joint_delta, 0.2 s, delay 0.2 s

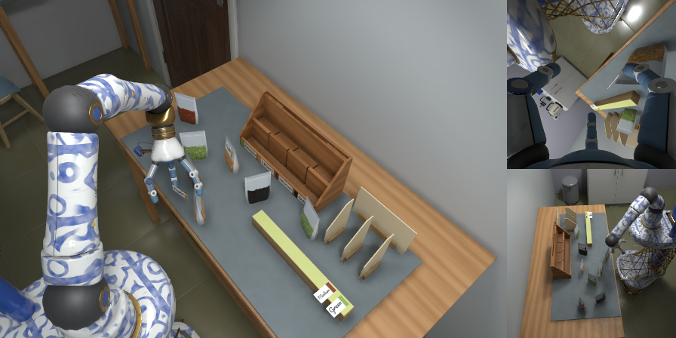R joints -46 40 -11 94 -7 81 38, 376 181 208, -31 -51 -80, 95 -8 -31, 112, tips 0 -59 147, 51 30 147, -65 38 147. Torso joints 565. Base. Camera 134 -408 1078, 41 45 -79, 74 -67 0

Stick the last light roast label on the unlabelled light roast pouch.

R500500500501500500500491t500500500i500499500m512493500 B500500500
